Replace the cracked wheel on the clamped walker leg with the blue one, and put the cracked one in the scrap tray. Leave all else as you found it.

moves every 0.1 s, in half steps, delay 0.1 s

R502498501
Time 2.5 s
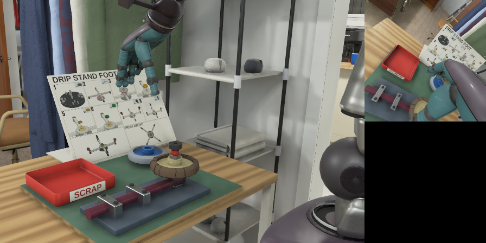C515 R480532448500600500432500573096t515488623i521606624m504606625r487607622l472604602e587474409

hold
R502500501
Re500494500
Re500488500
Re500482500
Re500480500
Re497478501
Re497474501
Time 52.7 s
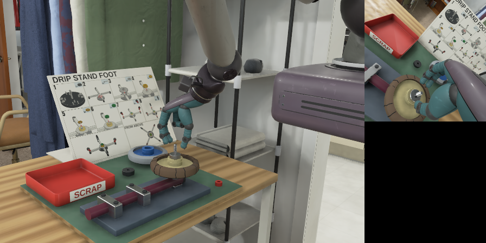C515 R500573476497600503422496562035t515521624i524571625m506572625r490540566l479540559e500459404

R504538500
hold
R503502499
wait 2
R502500501t500505500i500496500m500495500
R501500503
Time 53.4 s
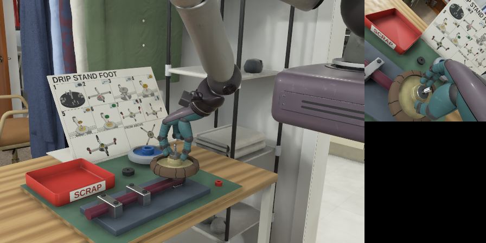C515 R500580476497600503422496562035t515521624i524571625m506572625r490540566l479540559e498467406

Rt500505500i500496500m500495500
Rt500499500i500496500m500495500
R504498502501500503500t500499500i500496500m501500500
Ri500496501
Ri500498500
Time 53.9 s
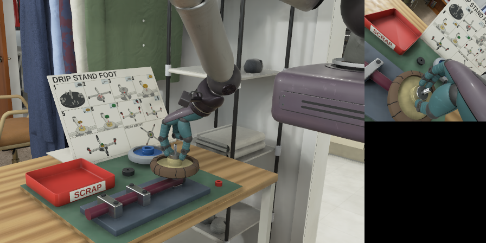C515 R500580476496600503422495562027t515524624i524565625m506567626r490540566l479540559e497467406

R503498499500500500500t500506499m499496499r500500499
Rt500509498i499497498m499494498r500500497l500500497
Rt500507499i499498499m500495499
Rt501507499i499497499r500500497
R503496499t501508498m500495498r500500497l501501498
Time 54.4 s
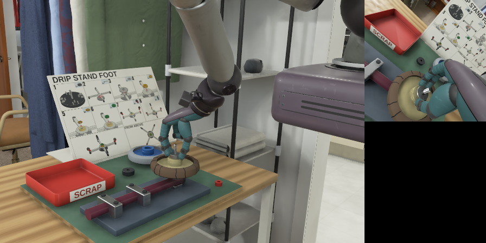C515 R500580476496600503422495562024t515526624i524565625m506566625r490540563l478540557e497467406

R503494499i499496499m500494498l501501498
R502492501t501509498i499494499m499493498r500500497l501501498
R504488502r500501497l500500498
R504486502t501511497m500492497l500500498
R504484500t500513497i499494498r500501497l500500498e503490493
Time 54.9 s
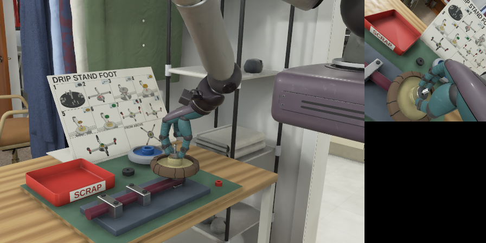C515 R500578476496600503422495562022t516527624i523564625m506564625r490540559l479541554e498466406

R503484499i499493498l500501498
R503488499r500501498
Rr500501499l500501499
hold
hold
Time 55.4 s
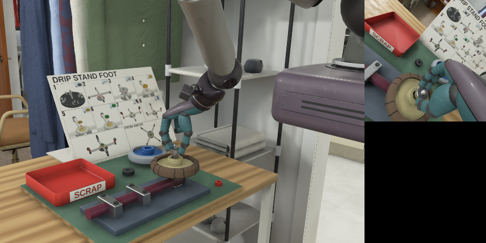C515 R500576476496600503422495562022t515527624i523563625m507564625r490542557l478542551e498464405

R502482501r499501499
R503466499
R504452500
R505452504
R514454525e516458519
